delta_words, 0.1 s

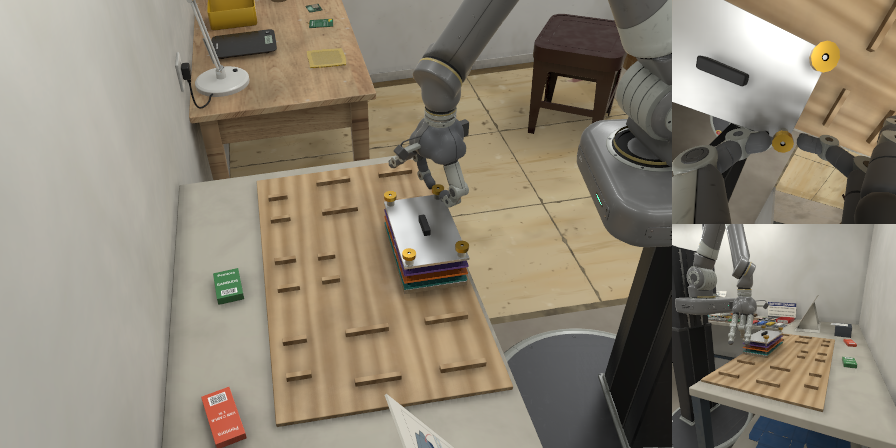R 150 869 1107, 0 100 0, -46 0 89, 31, tips 0 -28 158, 30 125 157, 0 26 160, -30 124 157. Base. Camera 966, -4 65 76, 100 7 0

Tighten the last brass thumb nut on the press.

R right 0 ccw 8 close 10t500505500i500500500m500495500r500500500 B500500500
